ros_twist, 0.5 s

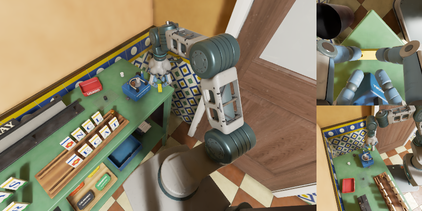R 490 -182 50, 0 0 -100, -30 95 0, 39, tips 0 -31 155, 28 0 155, 0 27 155, -28 0 155. Base. Camera 2 125 634, 50 -31 -81, -52 -85 0

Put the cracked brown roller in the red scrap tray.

twist: {linear: {x: 0.025, y: 0.080, z: 0.151}, angular: {x: 0.00, y: 0.00, z: -0.61}}
gripper: {position: 0.031}
thumb: {thumb_x: 0.000, thumb_y: 0.017, thumb_z: 0.001}
index: {index_x: -0.011, index_y: 0.000, index_z: 0.002}
middle: {middle_x: 0.000, middle_y: -0.011, middle_z: 0.002}
ring: {ring_x: 0.011, ring_y: 0.000, ring_z: 0.002}
cmd_vel: {linear: {x: 0.000, y: 0.000}, angular: {z: 0.000}}
